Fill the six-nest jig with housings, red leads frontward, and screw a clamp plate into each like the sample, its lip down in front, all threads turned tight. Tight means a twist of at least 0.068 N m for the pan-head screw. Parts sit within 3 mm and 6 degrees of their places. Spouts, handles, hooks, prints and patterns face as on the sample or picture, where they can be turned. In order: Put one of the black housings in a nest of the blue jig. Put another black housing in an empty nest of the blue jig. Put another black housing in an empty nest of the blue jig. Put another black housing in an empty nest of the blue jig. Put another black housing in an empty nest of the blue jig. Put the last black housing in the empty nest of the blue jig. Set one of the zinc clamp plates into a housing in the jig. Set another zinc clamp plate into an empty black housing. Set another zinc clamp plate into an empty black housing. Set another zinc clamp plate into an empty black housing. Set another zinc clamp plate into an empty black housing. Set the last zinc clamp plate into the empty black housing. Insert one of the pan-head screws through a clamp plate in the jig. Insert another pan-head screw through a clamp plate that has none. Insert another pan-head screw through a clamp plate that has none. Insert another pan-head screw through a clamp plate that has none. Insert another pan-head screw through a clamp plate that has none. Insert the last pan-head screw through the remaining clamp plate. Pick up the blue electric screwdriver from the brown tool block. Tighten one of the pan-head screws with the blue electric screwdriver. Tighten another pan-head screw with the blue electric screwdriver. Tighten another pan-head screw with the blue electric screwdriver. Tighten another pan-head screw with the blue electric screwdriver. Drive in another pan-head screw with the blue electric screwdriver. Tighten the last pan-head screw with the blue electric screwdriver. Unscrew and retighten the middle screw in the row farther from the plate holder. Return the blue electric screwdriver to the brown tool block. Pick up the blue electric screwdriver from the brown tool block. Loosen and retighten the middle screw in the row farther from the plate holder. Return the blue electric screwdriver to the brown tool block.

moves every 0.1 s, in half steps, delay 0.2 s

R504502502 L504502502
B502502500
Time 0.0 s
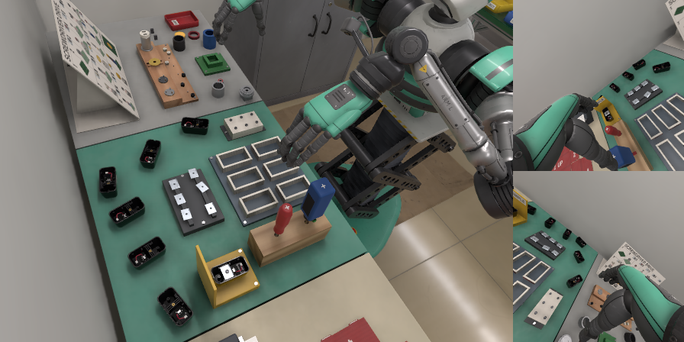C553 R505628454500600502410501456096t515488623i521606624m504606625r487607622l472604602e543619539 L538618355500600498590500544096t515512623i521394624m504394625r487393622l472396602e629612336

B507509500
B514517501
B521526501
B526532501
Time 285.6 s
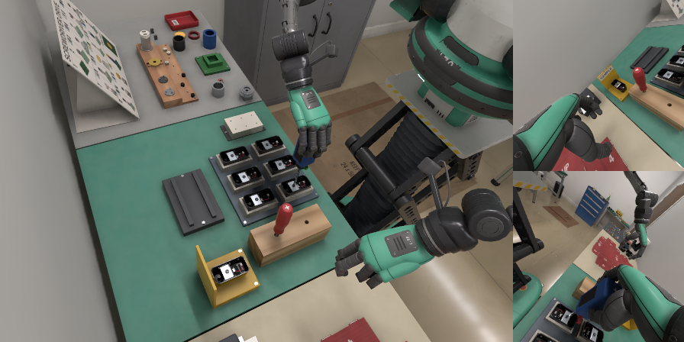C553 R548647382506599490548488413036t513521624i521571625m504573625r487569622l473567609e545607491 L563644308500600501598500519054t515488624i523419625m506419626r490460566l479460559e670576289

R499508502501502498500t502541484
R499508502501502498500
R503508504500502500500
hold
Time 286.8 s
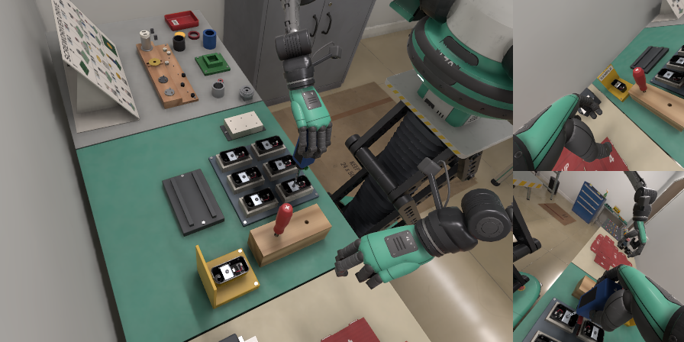C553 R548647382505599490544489411036t510521624i522570625m504573626r486570622l473567609e546606491 L563644308500600501598500519054t515488624i523419625m506419626r490460566l479460559e670576289

R504508502t508541483i498479493m500485495
R503508504500502500500
Rt510541484i497480494
hold
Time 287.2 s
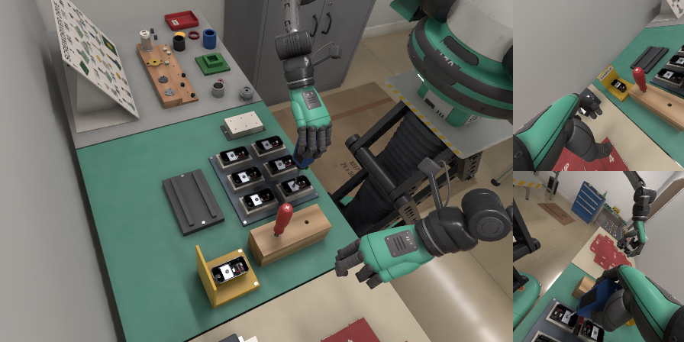C553 R548647382505599490544489411035t507521623i523569625m505574626r487570622l473567609e546606492 L563644308500600501598500519054t515488624i523419625m506419626r490460566l479460559e670576289

Rt512542484
R502500501500500500500
hold
L502500501
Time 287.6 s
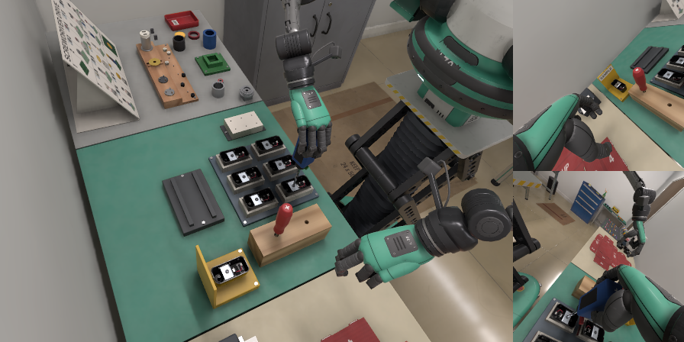C553 R548647383505599489543488411036t507521623i522570625m505574626r487570622l473567609e546606492 L563644308500600501598500519054t515488624i523419625m506419626r490460566l479460559e670576289

Rt513542483i499479493
hold
hold
R502500501500486500500
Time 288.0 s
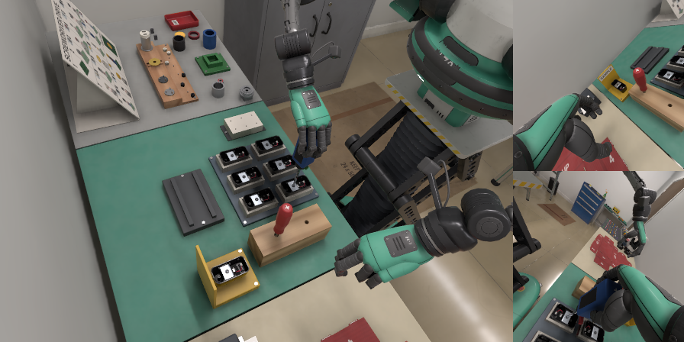C553 R548647383506599490544488411036t509521624i522570625m505574626r487570622l473567609e546606492 L563644308500600501598500519054t515488624i523419625m506419626r490460566l479460559e670576289

R501498503500470500500
R501500503500464500500
R502500501500464500500
R502496501500470500500
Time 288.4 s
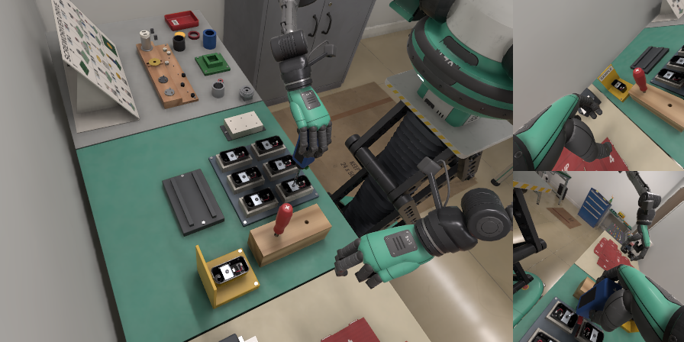C553 R548647383507599491554488416036t512521624i523570625m505573625r487569622l473567609e545607489 L563644308500600501598500519054t515488624i523419625m506419626r490460566l479460559e670576289

R502494505497478501500
R504490506497486501500
R503486504500490500500 L505502503
hold
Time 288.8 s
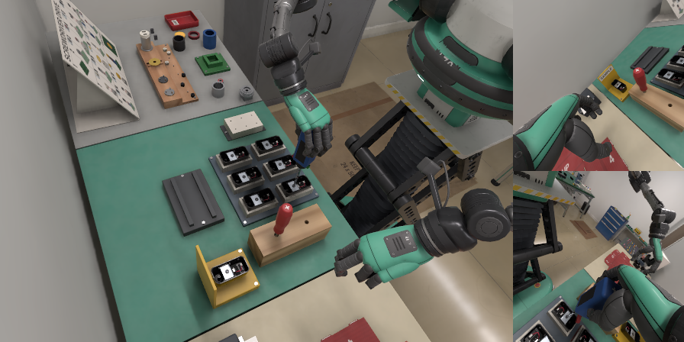C553 R547647383509599492571488431036t516521624i523571625m505573625r487567621l473567609e543608484 L563644308500600501598500519054t515488624i523419625m506419626r490460566l479460559e670576289

hold
R501498503
R501498503t503542483i498476492
hold
